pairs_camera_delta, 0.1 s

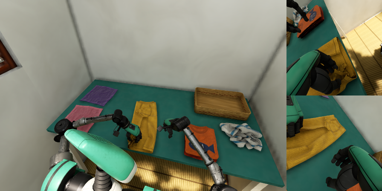R 152 230 883, 4 79 61, -22 -59 78, 40, tips 15 20 124, 21 74 125, 4 74 125, -13 75 122, -27 77 110. L -66 292 940, -10 76 64, -99 -15 3, 24, tips 14 -27 124, 21 -66 125, 4 -66 125, -13 -67 121, -27 -69 109. Base. Camera 1651, -4 -78 -62

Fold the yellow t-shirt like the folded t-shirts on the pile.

R: position x=+0 y=+0 z=+0 grip=-1 thumb thumb_x=+0 thumb_y=+0 thumb_z=+0 index index_x=+0 index_y=+0 index_z=+0 middle middle_x=+0 middle_y=-1 middle_z=+0 ring ring_x=+0 ring_y=+0 ring_z=+0 little little_x=+0 little_y=+0 little_z=+0 | L: position x=+0 y=-2 z=-2 rotation rx=+0.3 ry=-2.7 rz=+3.4 grip=+1 thumb thumb_x=+0 thumb_y=+0 thumb_z=+0 index index_x=+0 index_y=+0 index_z=+0 middle middle_x=+0 middle_y=+0 middle_z=+0 ring ring_x=+0 ring_y=+0 ring_z=+0 little little_x=+0 little_y=+0 little_z=+0 | base forward=+0 left=+0 turn_left=+0.0
